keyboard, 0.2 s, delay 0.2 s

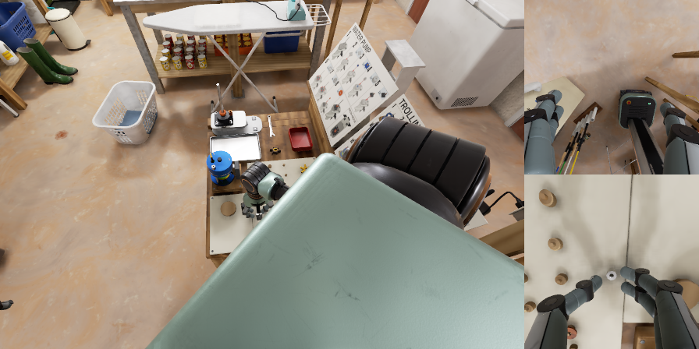R -16 824 374, 0 100 0, -98 0 -17, 24, tips 0 -21 145, 12 20 147, -12 20 147. L -598 589 -7, 0 100 0, 64 0 77, 126, tips 0 75 145, 12 -74 147, -12 -74 147. Base. Head -50 57. Camera 1674, 0 84 55, 100 0 0

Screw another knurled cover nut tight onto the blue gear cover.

-
